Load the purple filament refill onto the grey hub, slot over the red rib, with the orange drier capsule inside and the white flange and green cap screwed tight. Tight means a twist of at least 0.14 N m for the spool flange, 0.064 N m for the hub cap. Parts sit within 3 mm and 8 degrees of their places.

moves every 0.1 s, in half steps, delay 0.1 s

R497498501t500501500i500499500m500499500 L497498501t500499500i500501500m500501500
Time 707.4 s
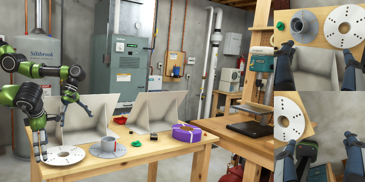C510 R421600451516599506527501404126t500425646i512574647m488574647e330543439 L433593524534593489416525451126t500575645i512426647m488426647e343529548

R491496496499502497500t500509500i500491500m500491500 L500494496t500491500i500509500m500509500
R483494485497506492500t500512500i500488500m500488500 L506486487500498500500t500488500i500512500m500512500
R464492464495512484500t500511499i500489499m500489499 L515466479499492497500t500489500i500511500m500511500
R446486442494518477500t500510499i500490499m500490499 L523442471499486497500t500489500i500511500m500511500
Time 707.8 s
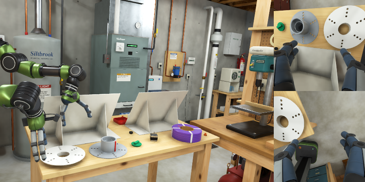C510 R420600449519598505525500403111t500435646i512563647m488563647e328544439 L434592523534593490416525451112t500565646i512436647m488436647e343529547

R433484424495524475500t500511500i500489500m500489500 L527414478498476495500t500489500i500511500m500511500
R427482414496526478500i500494500m500494500 L524388487496466494500t500498500i500502500m500502500
R436484423496524485500t500509501i500493501m500493501 L515374510492458494500t500488501i500509501m500509501
R451486442497518492500t500503500i500496500m500496500 L504370533487452494500t500498500i500500499m500500499
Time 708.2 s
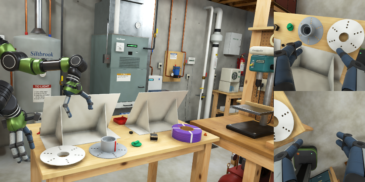C510 R410597436532595499512495401089t500447646i512553647m488553647e311550439 L439577519538592494425527439094t500556646i512445647m488445647e345527546

R471490468499512497500t500505500i500495500m500495500 L487378558482446496500t500489500i500508500m500508500
R485496486t500516499i500488500m500488500 L472392578478440500500t500501499i500501499m500501499
R493498496t500504500i500497500m500497500 L454414593473436504500t500493499i500507500m500507500
Rt500497500i500502500m500502500 L439434604471434508500t500504500i500499500m500499500
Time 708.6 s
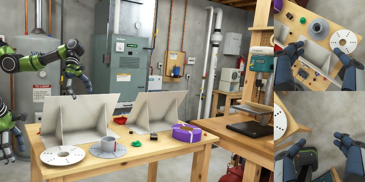C510 R405596430534594496505494400069t500458646i512544647m488544647e304552439 L437557529541591497449520416081t500549646i512451647m488451647e342530550

Rt500492500 L425454610470432510500t500503500i500498500m500498500
L414470614474432512500
L410482614479434510500
L406488612485438508500
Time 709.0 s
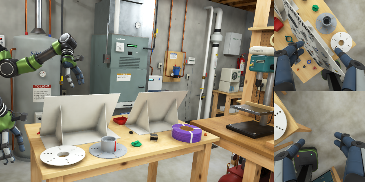C510 R405596430534594496505494400079t500452646i512548647m488548647e304552439 L425549547537593498485503401084t500551646i512450647m488450647e332538558

L406490612490440506500
L404488611491440504500
L409488607492444503500
L416488597491448500500
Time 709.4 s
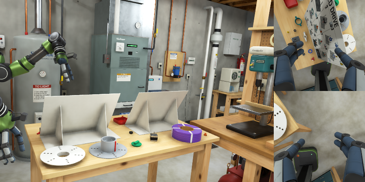C510 R405596430533594496505494400080t500451646i512548647m488548647e304552439 L409548566534594504520496402084t500551646i512450647m488450647e319545564

L434490579492460498500
L451494558494470499500
L470496534496482500500
L485498517
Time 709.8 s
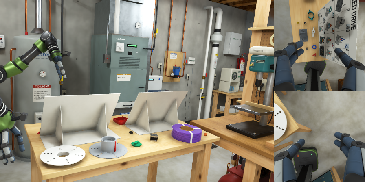C510 R405596430534594496505494400080t500451646i512548647m488548647e304552439 L398546579534594507542491410084t500551646i512450647m488450647e309549566

hold
hold
hold
hold
hold
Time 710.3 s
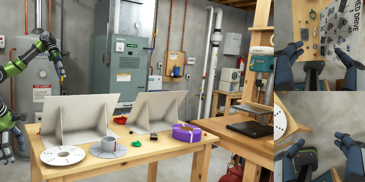C510 R405596430533594496505494400080t500451646i512548647m488548647e304552439 L397546580533594507544491411084t500551646i512450647m488450647e308549567

hold
R497498501 L496498500
hold
hold
R496498498 L496498500
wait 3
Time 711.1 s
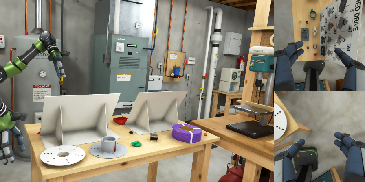C510 R404596430533594496505494400080t500451646i512548647m488548647e304552439 L397546580533594507544491411084t500551646i512450647m488450647e308549566

B500499501
B501495504
L498498499 B502489509
B503482513
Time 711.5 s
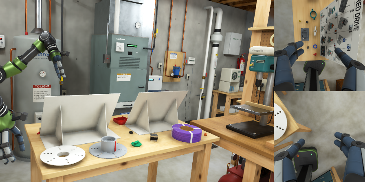C510 R405596430534594496506494400080t500451646i512548647m488548647e304552438 L396546580533594507545491411084t500551646i512450647m488450647e308549566

B504477517
B505472522
B507467526
B508461530
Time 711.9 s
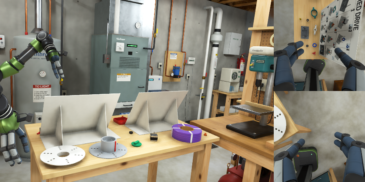C510 R411596428534594498511494401080t500451646i512548647m488548647e310552431 L394546577533594509550491414084t500551646i512450647m488450647e307549559

B508457533
B509453537
B511448540
B512444543
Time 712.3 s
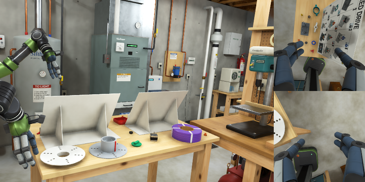C510 R423596425534594501521494402080t500451646i512548647m488548647e320552419 L390546572532594512558491419084t500551646i512450647m488450647e305549546

B512441546
B513438549
B514435551
B514433552
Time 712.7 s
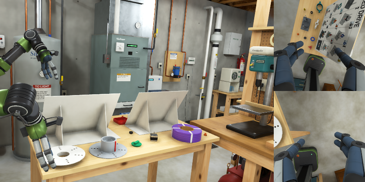C510 R439596423533594506534494406080t500451646i512548647m488548647e338552403 L386546564530594516569491428084t500551646i512450647m488450647e306549527

B515432553
B515430555
B516429556
B516429556
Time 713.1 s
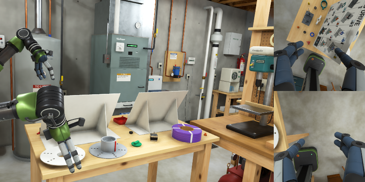C510 R457596424532594511549494413080t500451646i512548647m488548647e360552388 L383546554527594521579491440084t500551646i512450647m488450647e309549505

B516429556
B515429555
R497498501 B515430555
B515431554
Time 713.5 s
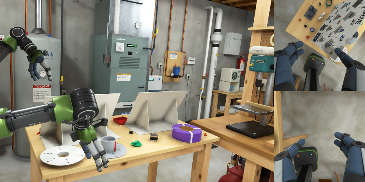C510 R476596427529594516562494422080t500451646i512548647m488548647e386552376 L382546544523594525588491454084t500551646i512450647m488450647e317549484

B514433553
B514435550
B513438548
B512441546
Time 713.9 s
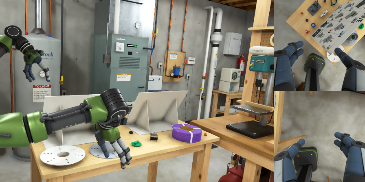C510 R493596433527594521574494433080t500451646i512548647m488548647e412552369 L382546534519594528594491468084t500551646i512450647m488450647e327549464

B511445544
B511448541
B510452537
B509456534
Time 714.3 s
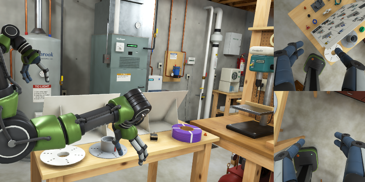C510 R506596440524594524582494443080t500451646i512548647m488548647e434552366 L383546526515594530598491480084t500551646i512450647m488450647e337549450

B507461530
B506467526
B505472522
B505477518
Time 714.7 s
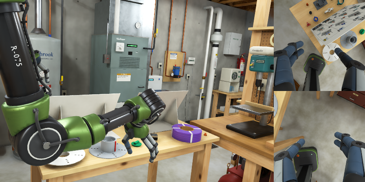C510 R514596445521594526586494450080t500451646i512548647m488548647e450552366 L385546521512594532599491488084t500551646i512450647m488450647e346549440

B503482514
B502488509
hold
B501497502
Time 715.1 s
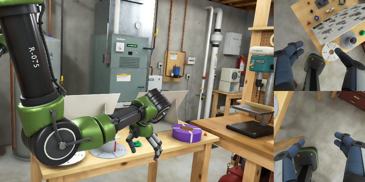C510 R517596448521594527588494453080t500451646i512548647m488548647e458552366 L385546519511594532599491492084t500551646i512450647m488450647e350549436

B502494505
B504488511
B506482517
B508475522
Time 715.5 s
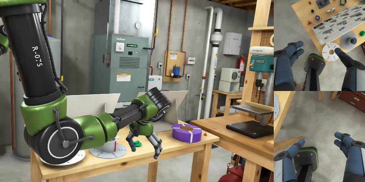C510 R517595451521594527589494455080t500451646i512548647m488548647e460552367 L383546518511594532599491494084t500551646i512450647m488450647e352549435

B510469526
B512464531
B514459536
B516454541
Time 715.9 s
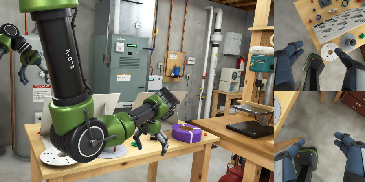C510 R525596459518594529592494462080t500451646i512548647m488548647e473552371 L386546515508594533600491502084t500551646i512450647m488450647e359549430

B518450545
B520446548
B521442551
B522438554
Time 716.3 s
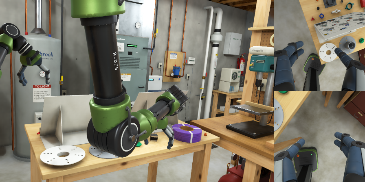C510 R533596474514594531597494475080t500451646i512548647m488548647e493552379 L388546511503594534598491516084t500551646i512450647m488450647e372549424

B523436557
B525434559
B526432561
B526430562
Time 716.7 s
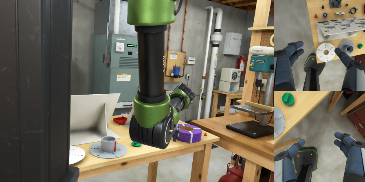C510 R541596494508594533599494492080t500451646i512548647m488548647e516552394 L392546507498594534594491532084t500551646i512450647m488450647e391549418

B526430562
B526430562
B526431562
B525431561
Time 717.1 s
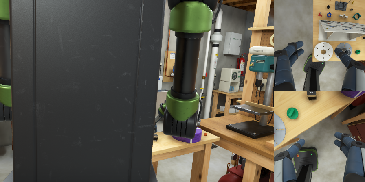C510 R546596518502594534599494510080t500451646i512548647m488548647e540552414 L397546503491594533587491549084t500551646i512450647m488450647e412549415

B525433560
B524435558
B523438556
B521440553
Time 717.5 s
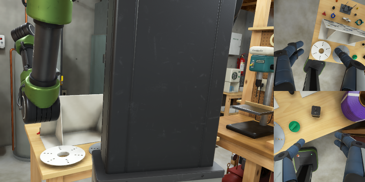C510 R546596540496594533596494527080t500451646i512548647m488548647e558552438 L402546499486594531577491563084t500551646i512450647m488450647e432549415

B520443550
B519447546
B517452543
B515457538
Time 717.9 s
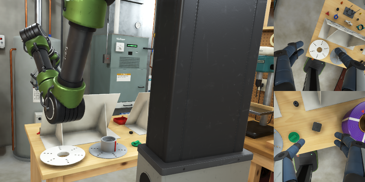C510 R543596559492594533591494541080t500451646i512548647m488548647e570552460 L406546498481594528567491574084t500551646i512450647m488450647e449549419

B513462534
B511467529
B509473524
B507479519
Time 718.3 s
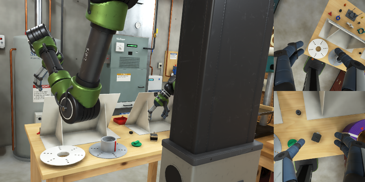C510 R540596571488594532587494549080t500451646i512548647m488548647e577552476 L409546497479594526560491580084t500551646i512450647m488450647e460549423

B505485514
B503491508
hold
hold
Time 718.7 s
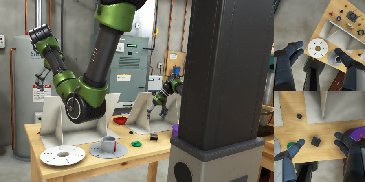C510 R538596575487594531585494552080t500451646i512548647m488548647e579552483 L411546496478594526557491582084t500551646i512450647m488450647e465549425

hold
R499492497e498492504 L499492497e499492502
R503480499e498480504 L503478499e499480502
R502466501e498466504 L503464499e499466502
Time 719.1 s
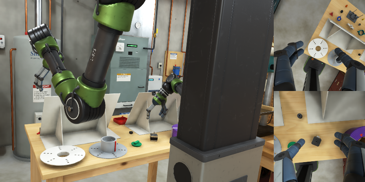C510 R537595575488594531585494552080t500451646i512548647m488548647e579552483 L410545496478594526557491582084t500551646i512450647m488450647e465549425

R503460499e499460502 L503460499e500460500
R501468498e499468502 L501468498e500468500
L502484496
hold
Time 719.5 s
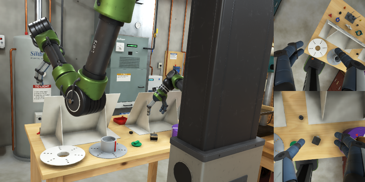C510 R538590575487594531585494552080t500451646i512548647m488548647e579546483 L410540496478594526557491582084t500551646i512450647m488450647e465543425

L501498498
hold
hold
hold
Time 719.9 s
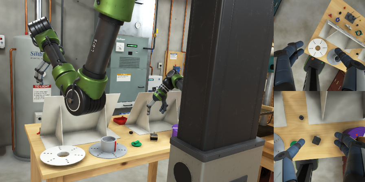C510 R537590575487594531585494552080t500451646i512548647m488548647e579546483 L410540496478594526557491582084t500551646i512450647m488450647e465543425

R513500500
R527504500501500498500
R552512504500500496500
R574518508500502491500
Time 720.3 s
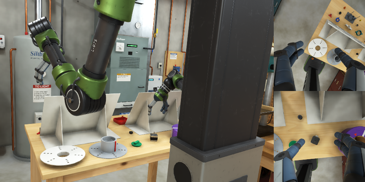C510 R540590575488594532585493552080t500451646i512548647m488548647e579546483 L410539496478594526557491582084t500551646i512450647m488450647e465543425

R599524512497502487500
R614528514496504482500
R619532517491504473500
R616536518485506463500
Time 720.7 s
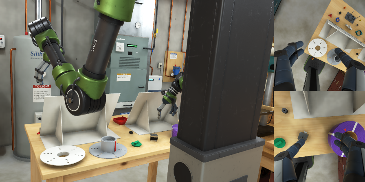C510 R556594578495595530585488551080t500451646i512548647m488548647e581546483 L410539496478594526557491582084t500551646i512450647m488450647e465543425

R602536515481506457500
R582534514481506457500
R555530510484504465500
R533524505489504477500
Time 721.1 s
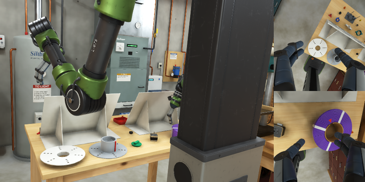C510 R573601580518596520582474551080t500451646i512548647m488548647e582544490 L410539496478594526557491582084t500551646i512450647m488450647e465543425

R515514501
R506506496498500495500
R504500497499500497500
hold
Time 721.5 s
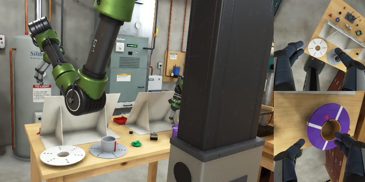C510 R577603581526595517581469551080t500451646i512548647m488548647e581543494 L410539496478594526557491582084t500551646i512450647m488450647e465543425

hold
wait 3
R498500499
hold
hold
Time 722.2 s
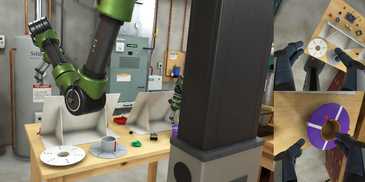C510 R577604581526595516581469551080t500451646i512548647m488548647e581543494 L410539496478594526557491582084t500551646i512450647m488450647e465543425

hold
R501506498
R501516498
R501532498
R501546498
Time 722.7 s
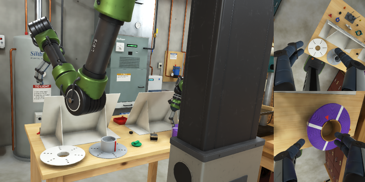C510 R576605581526595516581469551080t500451646i512548647m488548647e581543495 L410539496478594526557491582084t500551646i512450647m488450647e465543425

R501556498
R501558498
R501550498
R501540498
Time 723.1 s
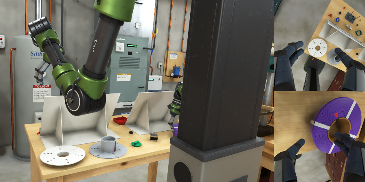C510 R576613581526595516581469551080t500451646i512548647m488548647e581542496 L410539496478594526557491582084t500551646i512450647m488450647e465543425

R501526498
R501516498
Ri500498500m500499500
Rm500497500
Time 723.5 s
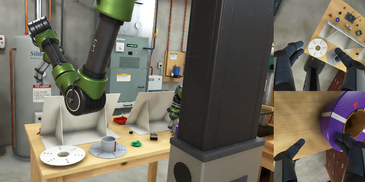C510 R576618581527595517580468550082t500451646i512550646m488550646e581542496 L410539496478594526557491582084t500551646i512450647m488450647e465542425

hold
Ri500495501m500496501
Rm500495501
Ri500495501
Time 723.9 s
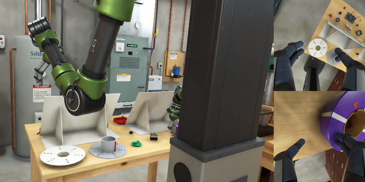C510 R576618581528594518580467550082t500451646i512550646m488550646e581542496 L410540496478594526557491582084t500551646i512450647m488450647e465542425

R504506497i500494501m500495501
R504498497m500494501
R504480497i500494501
R502458496i500494501m500494501
R504438500i500497501m500497501
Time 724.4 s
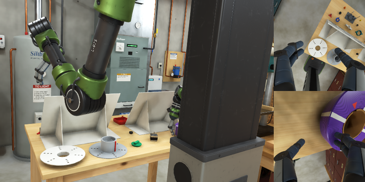C510 R576617581527595517580468551078t500451646i512546647m488546647e581542496 L410540496478594526557491582084t500551646i512450647m488450647e465543425

R508430506499498502500i500502500m500502500
R520440519500496500500
R532460538500494500500i500503499m500503499
R538486548500494500500
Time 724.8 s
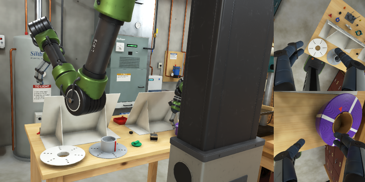C510 R578606583526595517580469552078t500451646i512547647m488547647e582542496 L410539496478594526557491582084t500551646i512450647m488450647e465543425

R540512549500494500500
R530534538500494500500
R519552521
R508558506
